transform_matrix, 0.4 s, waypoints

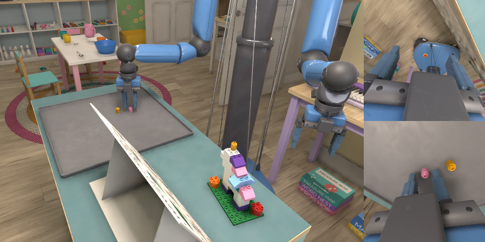R 296 -461 843, 0 1 -100, 33 -94 -1, 31. L 491 228 935, 0 0 -100, 0 -100 0, 94. Base. Camera 1198 21 1394, -82 -23 -53, -29 96 4
right matrix: 0.945 0.328 -0.002 0.296 0.328 -0.945 0.007 -0.461 0.000 -0.007 -1.000 0.843; gripper: 0.031
left matrix: 1.000 0.000 0.000 0.491 0.000 -1.000 0.000 0.228 0.000 0.000 -1.000 0.935; gripper: 0.094
base: 0.000 0.000 0.000

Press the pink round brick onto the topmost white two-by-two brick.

right matrix: 0.945 0.328 -0.001 0.296 0.328 -0.945 0.005 -0.462 0.001 -0.005 -1.000 0.823
